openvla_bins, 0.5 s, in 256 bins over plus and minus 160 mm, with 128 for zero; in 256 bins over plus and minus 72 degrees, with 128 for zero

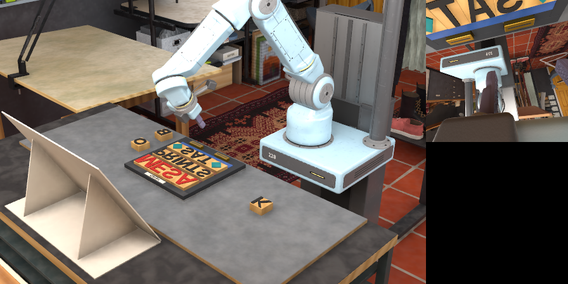R -37 -54 1709, 41 56 72, -70 -32 64, 72. Base. Camera 855, -1 -89 -45

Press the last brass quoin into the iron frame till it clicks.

50 78 163 94 112 159 255 128 128 128
